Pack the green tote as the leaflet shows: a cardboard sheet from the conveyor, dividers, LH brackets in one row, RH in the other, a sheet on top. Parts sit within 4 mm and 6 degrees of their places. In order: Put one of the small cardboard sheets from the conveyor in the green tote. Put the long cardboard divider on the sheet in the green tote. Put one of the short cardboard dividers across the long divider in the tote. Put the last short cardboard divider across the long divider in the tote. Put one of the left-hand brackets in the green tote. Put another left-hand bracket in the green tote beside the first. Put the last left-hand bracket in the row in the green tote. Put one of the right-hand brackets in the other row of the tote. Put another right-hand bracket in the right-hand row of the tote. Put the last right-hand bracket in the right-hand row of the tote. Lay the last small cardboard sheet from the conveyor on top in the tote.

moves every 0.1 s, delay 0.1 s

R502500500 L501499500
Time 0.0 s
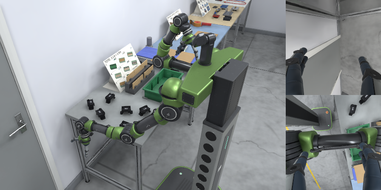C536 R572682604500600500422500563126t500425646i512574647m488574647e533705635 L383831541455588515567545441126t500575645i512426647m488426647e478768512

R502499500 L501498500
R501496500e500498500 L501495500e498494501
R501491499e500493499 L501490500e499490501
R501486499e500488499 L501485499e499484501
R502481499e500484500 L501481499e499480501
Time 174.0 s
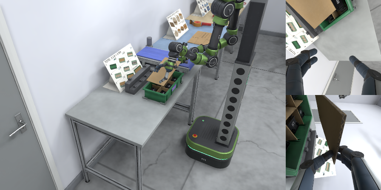C536 R560746713411485456517402499000t500494643i512507646m488509646e695714752 L527725613442580517528538412081t500550646i512451647m488451647e624714651

R502499499
hold
hold
hold
Rt500519490i500475485m500476486
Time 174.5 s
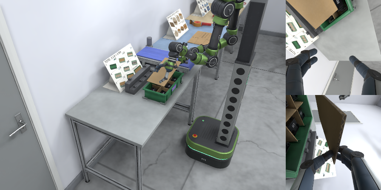C536 R560746712412485456517402499000t500494643i512507646m488509646e694714752 L527725613442580517528538412081t500550646i512451647m488451647e624714651

hold
R502500501
hold
hold
R501499501
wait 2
R500509498501500498500
R499520495503500495500
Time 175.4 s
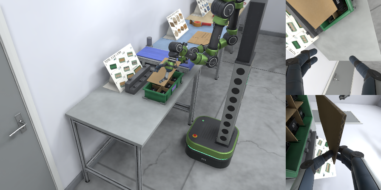C536 R560746713412485455517402499000t500494643i512507646m488508646e694714752 L527725613442580517528538412081t500550646i512451647m488451647e624714651

R498531491506500491500
R497535490508500489500t500518491i500474484
R498531492510500486500
R499522495512501484500
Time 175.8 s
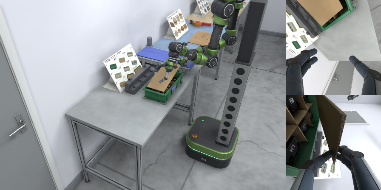C536 R559757710411497455507401492000t500493643i512507646m488508646e690714751 L527725613442580517528538412081t500550646i512451647m488451647e624714651

R500513498514502482500
R501508500515502482500
R501506501515503482500
R501505501515503482500t500521490i500475485m500478488
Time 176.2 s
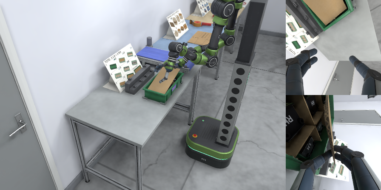C536 R558763709412522458487404477000t500492644i512507646m488507645e686714750 L527725613442580517528538412081t500550646i512451647m488451647e624714651

R501505501514503483500
R500504500512502485500t500523488m500480488
R501504500510501488500
R501502500507501491500t500524487i500476486m500482490
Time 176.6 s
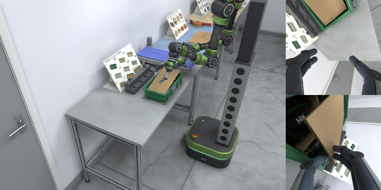C536 R559765709417542465470411465000t500490645i512506645m488505645e681714749 L527725613442580517528538412081t500550646i512451647m488451647e624714651

hold
Rt500526486
hold
hold
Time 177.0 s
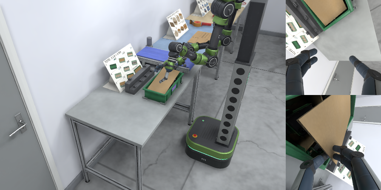C536 R559766709420550468463416461000t500489646i512506645m488505645e678714748 L527725613442580517528538412081t500550646i512451647m488451647e624714651

R501500501
hold
R501501501
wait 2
Rt500527485m500483491
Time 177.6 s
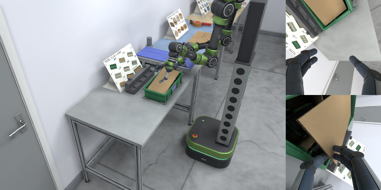C536 R558766709420550468463416461000t500489646i512506645m488505645e678714748 L527725613442580517528538412081t500550646i512451647m488451647e624714651

hold
R501500500
hold
Rt500521489i500482490m500488493
Rt500507497i500493497m500496498
Rt500499500i500501500m500501500
Rt500498500i500502500m500502500
Rt500497500i500503500m500503500
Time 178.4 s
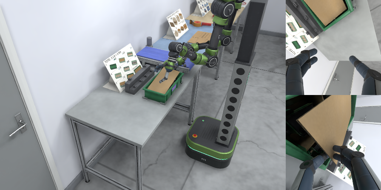C536 R558766709420551468463416460002t500487646i512507646m488506645e678714748 L527725613442580517528538412081t500550646i512451647m488451647e624714651

Rt500497499i500504500m500504500
Rt500496499i500507501m500507501
Rt500498500
Rt500499500m500505502
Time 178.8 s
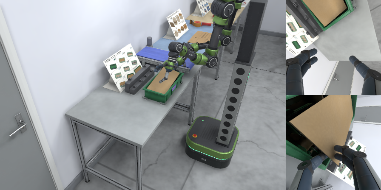C536 R558766709420551468463416460010t500484646i512511646m488510645e678714748 L527725613442580517528538412081t500550646i512451647m488451647e624714651

Rm500503501
R502499502
R505496507
R509493514
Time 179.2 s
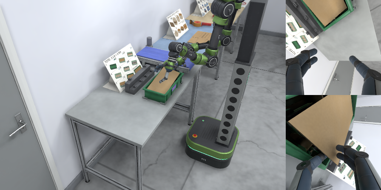C536 R558766710420551468463416460015t500483646i512515646m488515646e678714748 L527725613442580517528538412081t500550646i512451647m488451647e624714651

R512491520
R513487523500500500500
R514480524500500499500
R513470522499501497500
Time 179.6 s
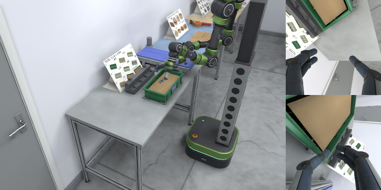C536 R562763716420551468462417460015t500483646i512515646m488515646e682714749 L527725613442580517528538412081t500550646i512451647m488451647e624714651

R509458517497502493500
R503450510495503489500
R499459506494504486500
R498474504494504486500
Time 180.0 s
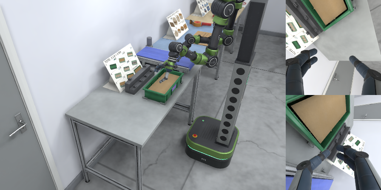C536 R564748722425558468452419465015t500483646i512515646m488515646e682714750 L527725613442580517528538412081t500550646i512451647m488451647e624714651

R499486503495504488500
R500490502497503491500
R501493501498502495500
hold
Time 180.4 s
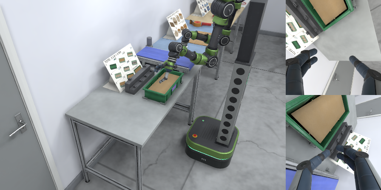C536 R564744722431565468442424470015t500483646i512515646m488515646e676713749 L527725613442580517528538412081t500550646i512451647m488451647e624714651

hold
hold
hold
hold
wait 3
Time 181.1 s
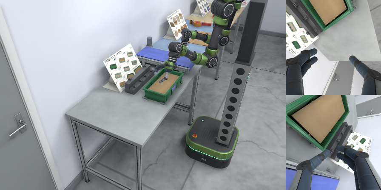C536 R564744722432565468441424471015t500483646i512515646m488515646e675713749 L527725613442580517528538412081t500550646i512451647m488451647e624714651

hold
L504501508498502499500t500509500i500491500m500491500
R501499500 L506503517495506497500t500517500i500483500m500483500
L509504531491511493500t500523500i500477500m500477500
L512504543487516490500t500516500i500484500
L515502557484521487500t500510499i500491499m500490499
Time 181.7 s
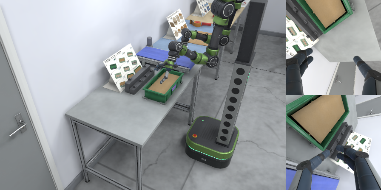C536 R564744722432565468441424471015t500483646i512515646m488515646e675713749 L529726619448584515522531407120t500569646i512431647m488432647e627714653

L517500567482526485500
L519504572483529483500
L519511573484530482500i500499500
L519526568487528482500
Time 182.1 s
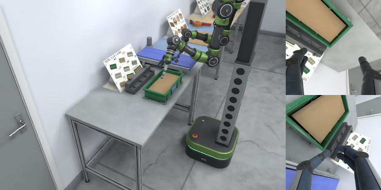C536 R564744722432565468441424471015t500483646i512515646m488515646e675713749 L535728641467594509496509400126t500575645i512427646m488426647e630714656

L517539562490526483500
L515552554492523486500
L513559547494520488500
L512565540496517489500
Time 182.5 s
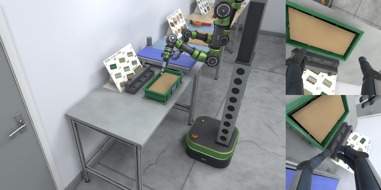C536 R564744722432565468441424471015t500483646i512515646m488515646e675713749 L540739660486599504471499404126t500575645i512426646m488426647e632714656

L510566533498515490500
L508561524499511493500
L505553516499507496500
L504540508500504498500
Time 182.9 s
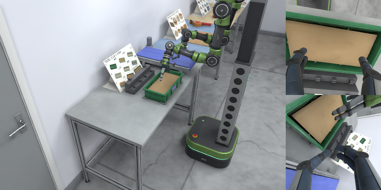C536 R564744722432565468441424471015t500483646i512515646m488515646e675713749 L544763673499600500453500412126t500575645i512426646m488426647e633714656

L502530503
L502522501
L501517500
L501511500
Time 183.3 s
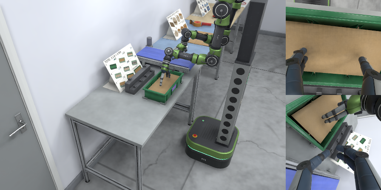C536 R564744722432565468441424471015t500483646i512515646m488515646e675713749 L544774674500600500450500413126t500575645i512426646m488426647e633714657

L501505500
hold
hold
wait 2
L501500500
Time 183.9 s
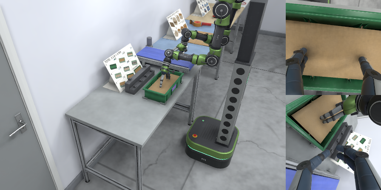C536 R564744722432565468441424471015t500483646i512515646m488515646e675713749 L544776674500600500450500413126t500575645i512426646m488426647e633714657

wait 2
L501500500
Lt500500501
hold
L501501500
Lt500499500
L501500501
hold
L501500502
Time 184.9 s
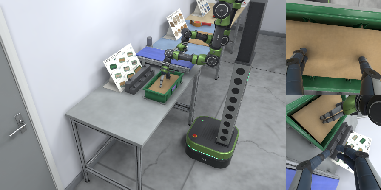C536 R564744722432565468441424471015t500483646i512515646m488515646e675713749 L544776674500600500450500413126t500575646i512426646m488426647e632714657

L501501502i500501500
L500500503
L500500503
L500500503
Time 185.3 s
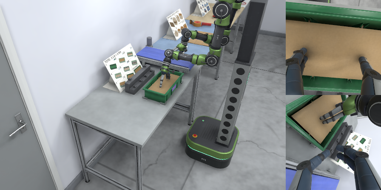C536 R564744722432565468441424471015t500483646i512515646m488515646e675713749 L544776674500600500450500413126t500576645i512426646m488426647e632714657

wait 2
Lt500498500m500501500
Li500500501
Lt500498501
hold
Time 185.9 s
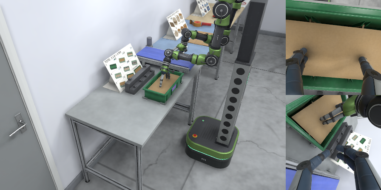C536 R564744722432565468441424471015t500483646i512515646m488515646e675713749 L544776675500600500450500413126t500575645i512426647m488426646e632714657

L501496500
L501491500
L501480500
L501464499t500501499m500499500
